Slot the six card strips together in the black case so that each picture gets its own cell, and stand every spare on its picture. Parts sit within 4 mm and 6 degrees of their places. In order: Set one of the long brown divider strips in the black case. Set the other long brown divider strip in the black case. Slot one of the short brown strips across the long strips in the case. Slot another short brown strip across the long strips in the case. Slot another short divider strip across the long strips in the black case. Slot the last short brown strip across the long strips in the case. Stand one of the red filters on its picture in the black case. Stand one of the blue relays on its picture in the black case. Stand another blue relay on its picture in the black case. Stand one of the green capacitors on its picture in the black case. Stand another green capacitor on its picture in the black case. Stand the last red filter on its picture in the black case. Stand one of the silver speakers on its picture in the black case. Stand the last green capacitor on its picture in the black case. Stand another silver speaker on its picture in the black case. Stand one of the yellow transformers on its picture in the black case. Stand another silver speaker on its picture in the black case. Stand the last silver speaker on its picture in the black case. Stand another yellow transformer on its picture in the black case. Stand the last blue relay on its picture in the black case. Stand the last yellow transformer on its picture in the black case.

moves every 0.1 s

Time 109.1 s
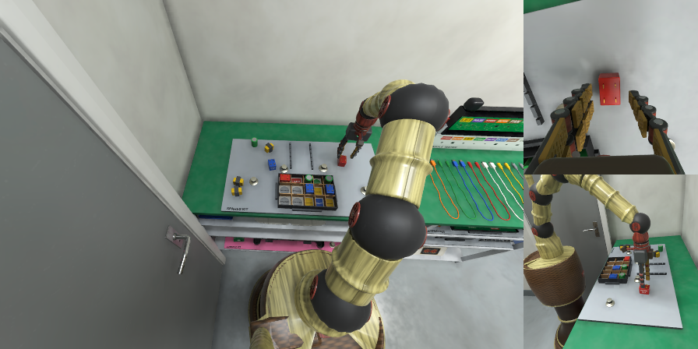C557 R606698403500600499598500480051e575566323

R499499499
hold
hold
R499498499
R498498499
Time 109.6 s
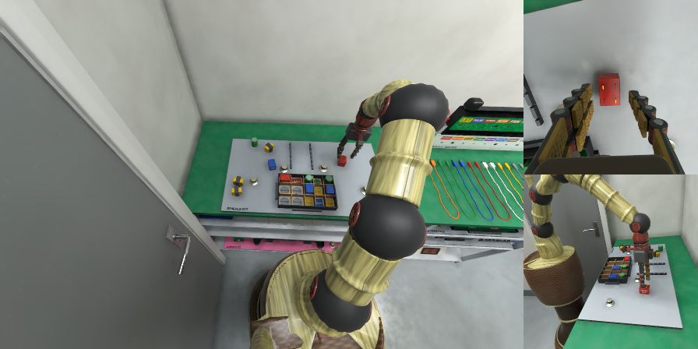C557 R606699403500600500598500480051e575566323

hold
R498498499
hold
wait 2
R499501498
R499505499
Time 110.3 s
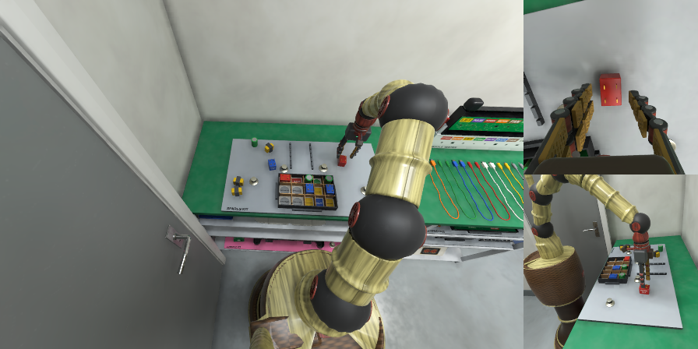C557 R606699403500600500598500480051e575566323

R500511499
R500514500
R500509499
R499502498500500500476
R499499498
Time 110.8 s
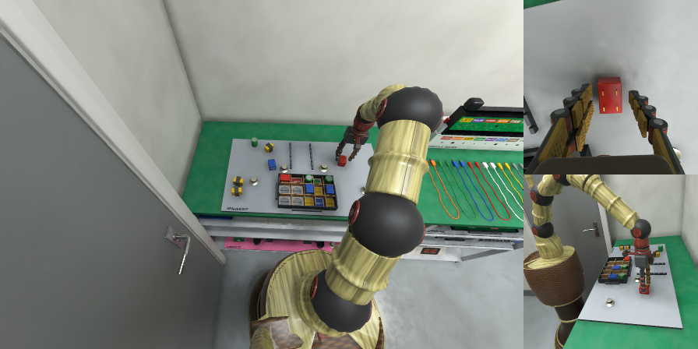C557 R606704403500600499598500480051e576569325

R499500498
R499500499
hold
hold
hold
